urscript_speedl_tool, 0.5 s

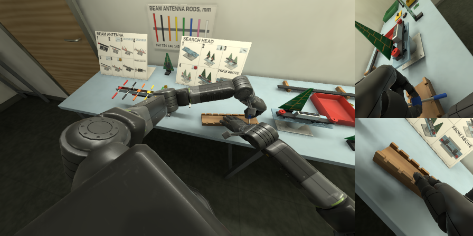R 254 543 307, 1 100 4, 1 -4 100, 30, tips 56 104 75, 27 143 97, 4 154 102, -18 144 97, -40 123 85. L 362 484 381, 8 99 8, -100 8 1, 4, tips 13 -32 124, 16 -58 125, 7 -45 63, -10 -43 56, -22 -42 51. Base. Head 45 50. Camera 541, -2 79 62, 100 3 0

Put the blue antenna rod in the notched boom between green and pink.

speedl(in_tool([-0.001, -0.001, -0.001, 0.00, 0.00, 0.00]), a=5) # right
rq_move(216) # right
set_thumb([0.000, 0.000, 0.000]) # right
set_index([0.000, 0.000, 0.000]) # right
set_middle([0.000, 0.000, 0.000]) # right
set_ring([0.000, 0.000, 0.000]) # right
set_little([0.000, 0.000, 0.000]) # right
speedl(in_tool([0.005, -0.001, -0.005, 0.00, 0.01, 0.00]), a=5) # left
rq_move(255) # left
set_thumb([0.003, -0.002, 0.000]) # left
set_index([0.000, 0.000, 0.000]) # left
set_middle([0.000, 0.000, 0.000]) # left
set_ring([0.000, 0.000, 0.000]) # left
set_little([0.000, 0.000, 0.000]) # left
set_base([0.000, 0.000, 0.000])
set_head([0.00, 0.00])
